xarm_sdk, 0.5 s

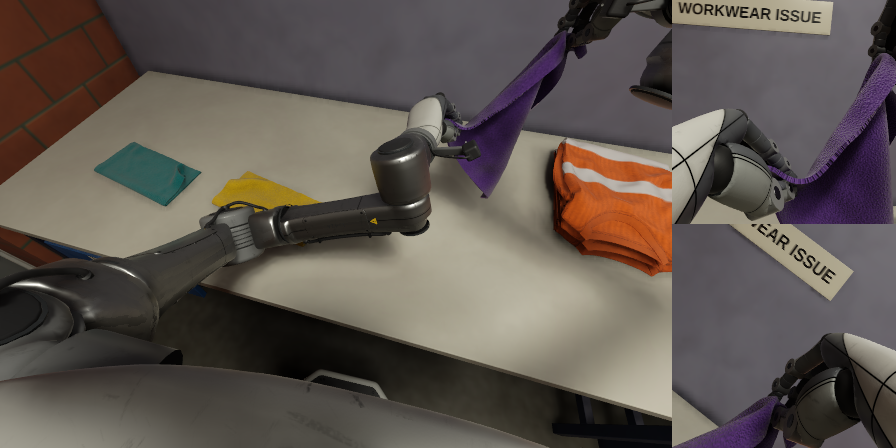R 677 -245 1239, 48 3 -88, 87 6 48, 0, tips 18 46 133, 28 61 135, 6 61 135, -11 55 131. L 633 -119 1087, 54 -60 -59, -84 -30 -45, 0, tips 19 -50 132, 22 -63 137, 5 -58 134, -11 -54 131. Base. Head 12 55. Camera 126 13 1435, 56 12 -82, 21 -98 0
right.set_servo_cartesian([676.7, -244.7, 1239.3, 151.2, 0.1, 93.6])
right.set_gripper_position(0)
right.move_thumb(17.9, 45.8, 132.7)
right.move_index(28.4, 61.1, 135.0)
right.move_middle(6.1, 61.4, 135.2)
right.move_ring(-11.0, 55.4, 131.5)
left.set_servo_cartesian([632.6, -119.0, 1086.5, -142.4, -41.9, -97.4])
left.set_gripper_position(0)
left.move_thumb(18.7, -50.1, 132.0)
left.move_index(22.0, -62.6, 136.7)
left.move_middle(5.4, -57.7, 133.7)
left.move_ring(-11.1, -53.7, 131.5)
base.move(0.0, 0.0, 0.0)
head.move(11.9, 55.1)

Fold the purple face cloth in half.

right.set_servo_cartesian([651.5, -244.6, 1221.9, 152.5, 0.1, 92.5])
right.move_thumb(20.8, 73.2, 119.4)
right.move_index(22.3, 43.2, 127.1)
right.move_middle(5.5, 51.8, 131.1)
right.move_ring(-11.0, 55.3, 131.5)
left.set_servo_cartesian([618.6, -74.1, 1106.4, -148.4, -27.3, -93.5])
left.move_thumb(21.4, -75.4, 118.3)
left.move_index(21.6, -38.7, 126.1)
left.move_middle(5.6, -50.2, 130.2)
left.move_ring(-11.1, -54.1, 131.5)
base.move(-0.1, -0.2, 0.0)
head.move(11.8, 55.1)
